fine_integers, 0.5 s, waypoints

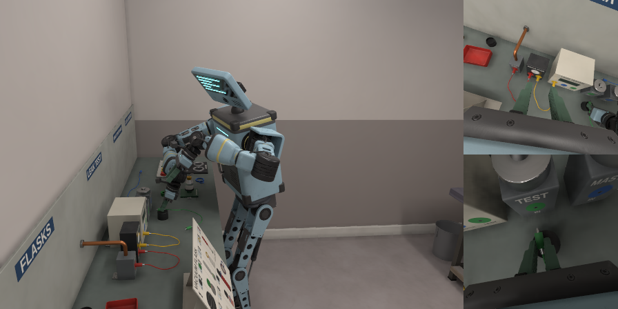R 444 -27 863, 41 -13 -90, -28 -96 1, 13. L 472 300 1174, 63 -10 -77, -17 -98 -1, 31. Base. Camera 779 1719 1776, -37 -87 -32, -93 38 2
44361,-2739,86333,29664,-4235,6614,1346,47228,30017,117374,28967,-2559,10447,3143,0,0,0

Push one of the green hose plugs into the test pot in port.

47345,-4118,85769,29705,-4103,6618,52,47225,30022,117375,28967,-2558,10448,3143,4,3,0
